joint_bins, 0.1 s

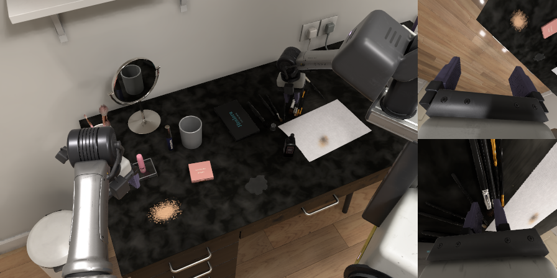R joints 69 56 -92 63 -94 79 -99, 524 -533 787, -20 -6 -98, -94 -28 21, 25. L joints 101 46 -88 92 -82 100 -133, 560 270 1113, 0 0 -100, 0 -100 0, 94. Torso joints 391. Base. Camera 143 463 1809, 39 -49 -78, -80 -60 -2

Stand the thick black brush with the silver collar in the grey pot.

126 127 128 126 128 126 128 67 128 128 128 128 128 128 128 255 128 128 128 128
